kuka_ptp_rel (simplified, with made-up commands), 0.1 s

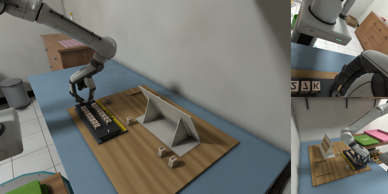R joints 6 26 97 -20 110 166, 488 -6 58, -1 0 -100, -84 54 1, 20, tips 21 44 177, 34 85 179, 9 86 178, -15 61 80, -31 59 72. Torso joints 424. Base. Camera 295 -808 511, 50 71 -49, 82 -58 0

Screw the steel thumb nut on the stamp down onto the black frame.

PTP_REL {A1 -2.16, A2 0.21, A3 -0.40, A4 -4.78, A5 1.41, A6 -6.45}
GRIP(22.8)
SET_thumb({thumb_x -0.1, thumb_y -1.0, thumb_z 0.0})
SET_index({index_x 0.1, index_y 1.1, index_z 0.0})
SET_middle({middle_x -0.1, middle_y 2.1, middle_z 0.1})
